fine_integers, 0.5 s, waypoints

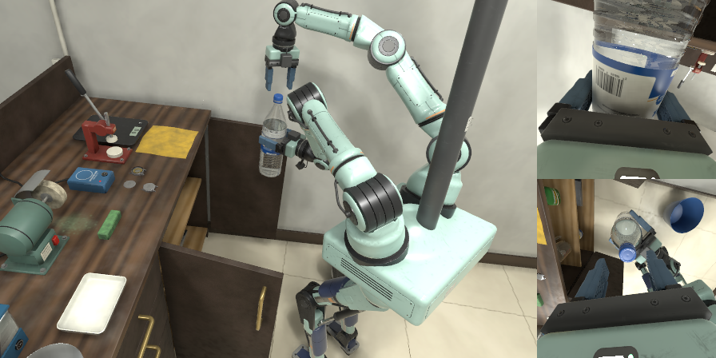R 463 -11 1031, 0 0 -100, -40 -91 0, 61. L 479 -8 835, 96 27 -1, -27 96 0, 87. Camera -327 770 1548, 55 -54 -63, -65 -76 8
46317,-1083,103110,30729,-6481,-47,6100,47878,-753,83515,-2128,15655,2094,8670

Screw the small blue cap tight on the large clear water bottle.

46082,-1150,100026,30716,-6589,-17,4800,47832,-762,83751,-2237,15625,2195,8132
